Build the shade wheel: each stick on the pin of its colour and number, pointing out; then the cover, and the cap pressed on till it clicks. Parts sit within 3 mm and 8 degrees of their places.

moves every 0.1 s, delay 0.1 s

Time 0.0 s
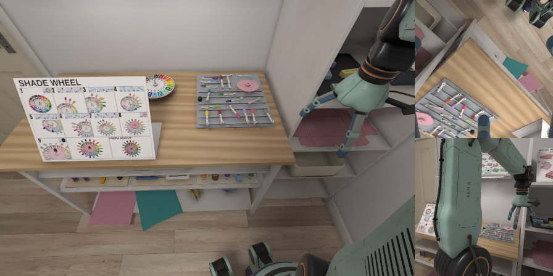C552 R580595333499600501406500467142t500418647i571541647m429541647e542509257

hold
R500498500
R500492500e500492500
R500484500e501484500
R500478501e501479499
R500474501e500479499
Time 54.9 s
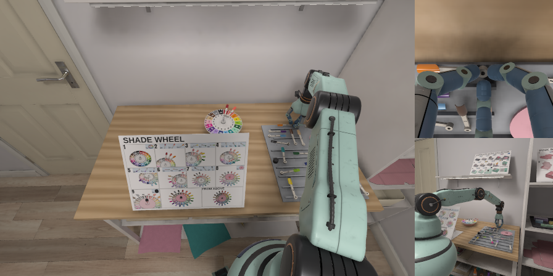C552 R608681416499600500588501453013t500485646i513507646m488507647e579589340

R500492500t500499500m498501500
R499489500500502500500
R499489500500506500500m499501500
R498491499500515500500
R496494499501524500500
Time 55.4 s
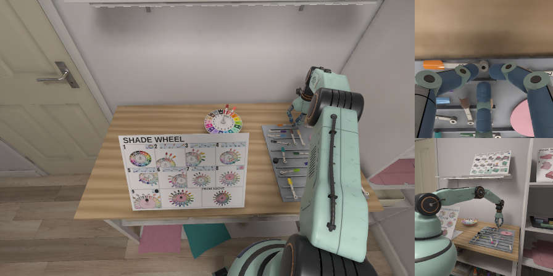C552 R607676416499600500583501444016t500484646i513508646m486508647e578585339

R494495499501532500500
R494496499501538500500
R494499499501540500500
R494501499501539501500
R494503499501535501500
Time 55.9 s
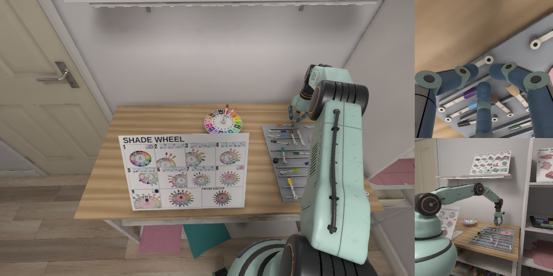C552 R604675416499600502528502404016t500484646i513508646m486508647e576579338

R495503499501529501500
R497503499501519500500
R498504499500511500500
hold
R500501500500501500500
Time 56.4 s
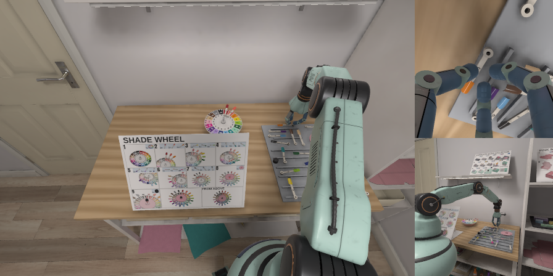C552 R603676415500600503495503400016t500484646i513508646m486508647e576578338

hold
hold
R500502501500499500500
R499506501500498500500
R499510501500497500500
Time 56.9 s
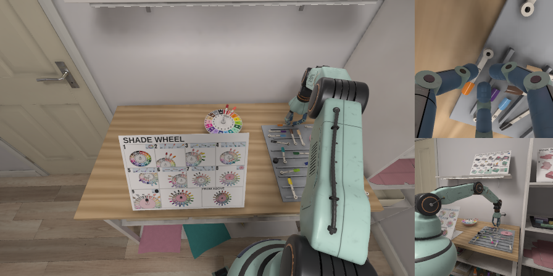C552 R602678415500600503496503400016t500484646i513508646m486508647e575579339

R499512501501496500500
R499510500501497500500
R500507499
R500503500
hold
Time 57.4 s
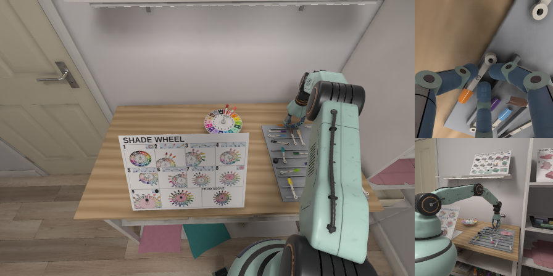C552 R602682415499600504500504400016t500484646i513508646m486508647e576581339

Rt500505500i496498500m504497500
hold
Rt500505500i496498500m504497500
Rt500505500i496497500m505497500
Rt500505500i496497500m505497500
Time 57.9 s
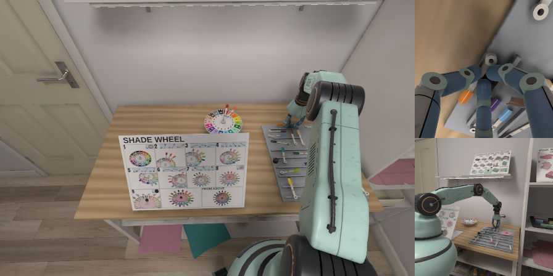C552 R602682416499600504500504400006t500489647i509506647m490506647e576581339

Rt500499500i496497500m505497500
Ri495497499m500499499
Rt500506497i492495495m508494495
Rt500518491i481489485m521488485
Rt500526484i472483474m531483474
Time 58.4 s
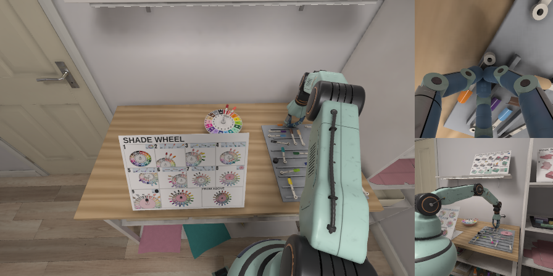C552 R602682416499600504500504400000t500493646i505504646m495504646e576581339

Rt500527482i470482471m532481470
hold
Ri471482472
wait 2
R500498500
R500494500
R500488500
R500485500
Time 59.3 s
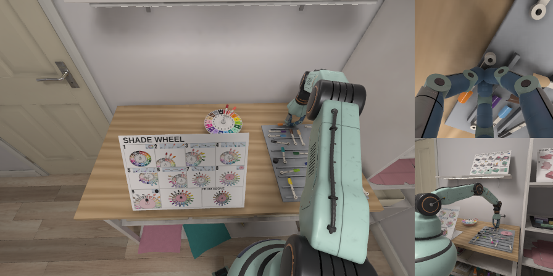C552 R602679416500600504500504400000t500493646i505505646m495504646e575579339

R500490500
hold
hold
R500500500
R500499500
R499495500500498500500
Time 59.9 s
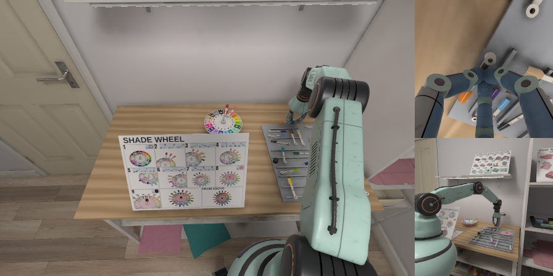C552 R602676416499600504500504400000t500493646i505505646m495504646e575578338

R496489500500494500500
R490484501499485499500
R483481502499474499500
R476482503499464499500
R472485504499458499500
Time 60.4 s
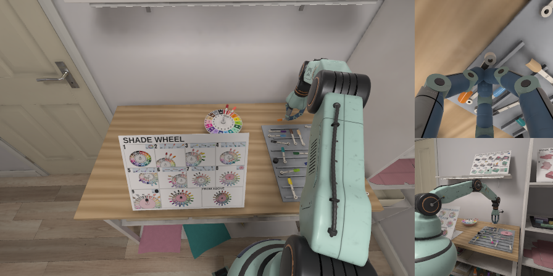C552 R593667417500600503545503411000t500493646i505505646m495504646e571571338

R469488504499455499500
R469490504499454499500
R469493504499453499500
R470494504499453499500
R470495504499453499500
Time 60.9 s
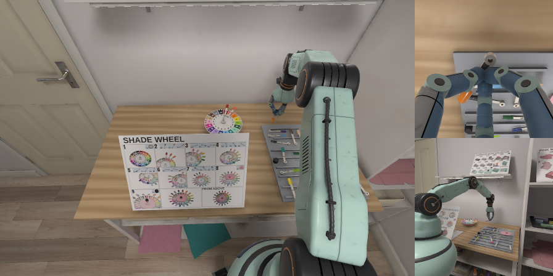C552 R576663419501600502598500479000t500493646i505505646m495504646e562567338

R469497504498453500500
R469499504498453500500
R469500505499452500500
R469501504499453500500
R469501504498453500500
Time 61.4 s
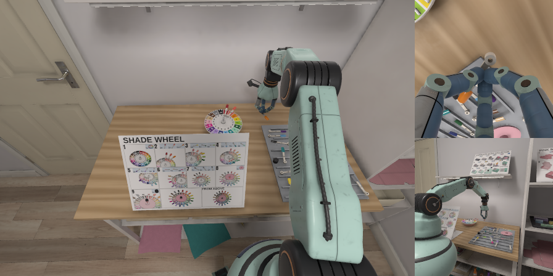C552 R559662421501600500577499563000t500493646i505505646m495504646e553568340

R470501504498453500500
R470502504499453501500
R469504504499453501500
R469504504499453501500
R469505504498453501500
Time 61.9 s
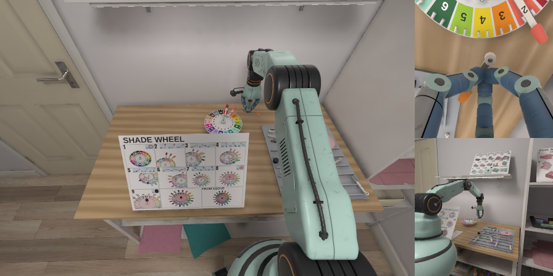C552 R544664423501600499507501600000t500493646i505505646m495504646e544572341

R471506504498456500500
R474509503499460500500
R479508503499468501500
R486509502499478501500
R492508501500488501500
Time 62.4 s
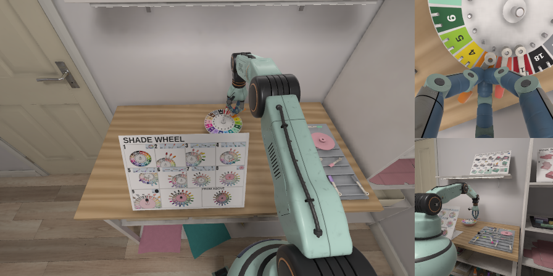C552 R531668424502600497444503583000t500493646i505505646m495504646e538579343

R497505501500494500500
R499501500500498500500
hold
hold
R501502500
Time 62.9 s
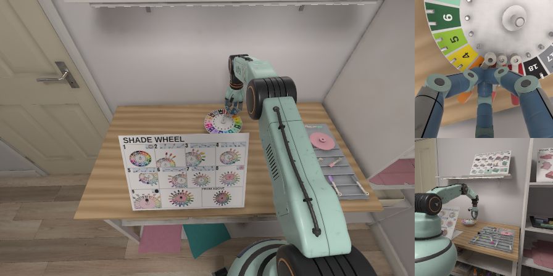C552 R530669424501600497439503580000t500493646i505505646m495504646e537580343

R501503501
R500503501
R500502500
R500503500
R500504500
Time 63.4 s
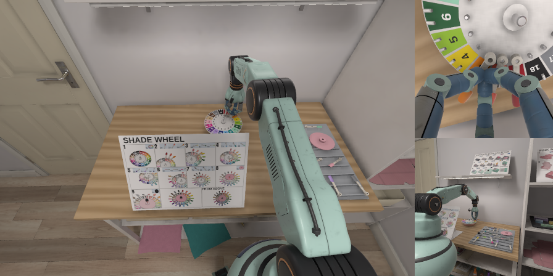C552 R530671425501600497440503580000t500493646i505505646m495505646e538582344

R500505500
R500506500
hold
hold
Rt500525483i471482473m530481472
Rt500519488i478486481m523485480
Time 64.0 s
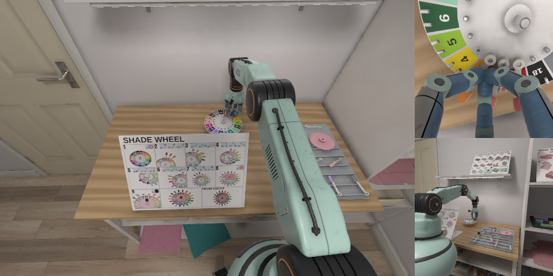C552 R530672425501600497440503580000t500493646i505504646m495504646e538582344

Rt500505496i494495494m507494493
Rt500494500i506502500m494502500
R500501500t500493501i507503501m493503501
Rt500492501m494503501
hold
Rt500498501
Rt500501501
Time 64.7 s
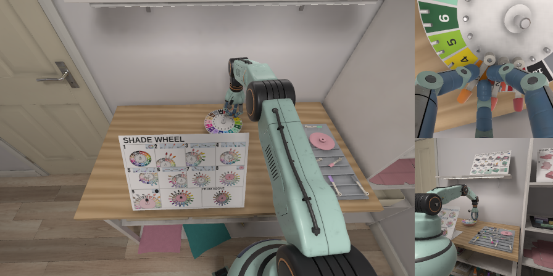C552 R530672425501600497440503580012t500484647i511506646m489507646e538582344

Rt500502500i502501501m498500501
Ri503501501
R500500500
R500495500
R501489497499500500500i503501501m499499500
R507486486499496500500i501500501m500499500
R515486472499492500500t500498500i501501500m499501500
